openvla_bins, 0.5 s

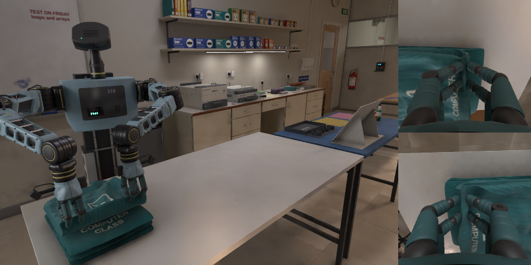R -373 261 766, 7 97 23, -64 -14 76, 3, tips 18 -12 129, 19 8 128, -19 10 128, -19 -10 129. L -220 222 889, 7 97 23, 63 13 -76, 1, tips 19 9 128, 19 -8 129, -19 -10 129, -19 8 128. Base. Camera 1346, -3 -96 -27

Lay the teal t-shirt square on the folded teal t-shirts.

139 143 119 125 128 126 0 128 128 128 128 128 128 128 128 128 128 128 128 139 143 119 126 130 126 0 128 128 128 128 128 128 128 128 128 128 128 128 128 128 128
